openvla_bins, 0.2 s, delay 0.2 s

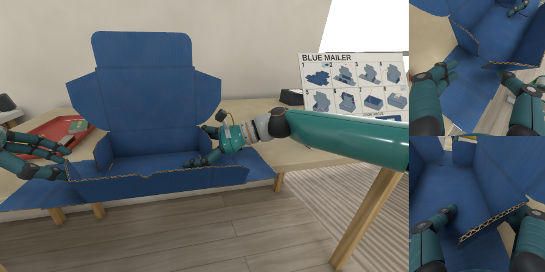R -38 40 456, -91 30 29, 4 -64 77, 76, tips 0 -45 145, 12 50 146, -12 45 147. L -293 57 342, 54 44 72, 64 34 -69, 71, tips 0 45 146, 12 -43 147, -12 -43 147. Base. Head -11 26. Camera 1061, 0 -90 -44

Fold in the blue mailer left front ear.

128 128 128 128 128 128 156 128 128 128 128 128 128 128 128 128 151 131 128 128 128 128 141 128 128 128 128 128 128 128 128 128 128 128 128 128 128
